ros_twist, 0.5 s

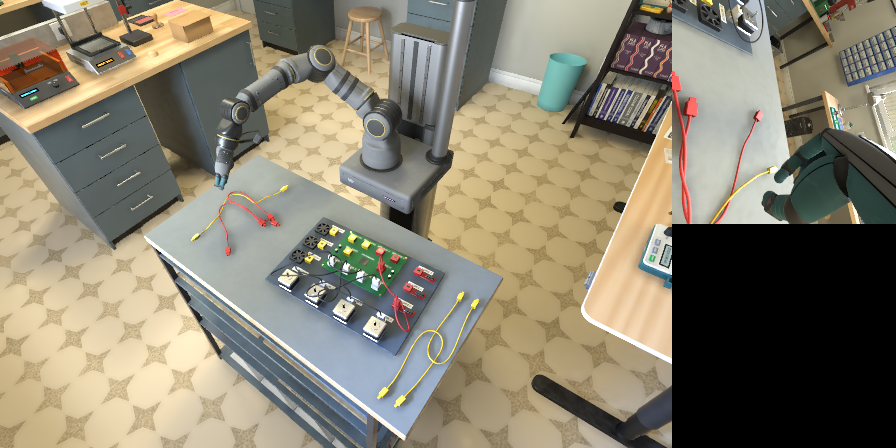R 545 -232 984, 12 -31 -94, 86 50 -6, 5, tips 13 27 103, 14 52 104, 5 37 61. Base. Camera 1014 614 1758, -51 -45 -73, -62 78 -5

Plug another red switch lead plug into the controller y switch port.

twist: {linear: {x: -0.025, y: 0.020, z: -0.024}, angular: {x: 0.13, y: -0.44, z: -0.51}}
gripper: {position: 0.011}
thumb: {thumb_x: -0.001, thumb_y: 0.002, thumb_z: 0.000}
index: {index_x: -0.001, index_y: 0.000, index_z: 0.001}
middle: {middle_x: 0.000, middle_y: 0.001, middle_z: 0.000}
cmd_vel: {linear: {x: 0.000, y: 0.000}, angular: {z: 0.000}}
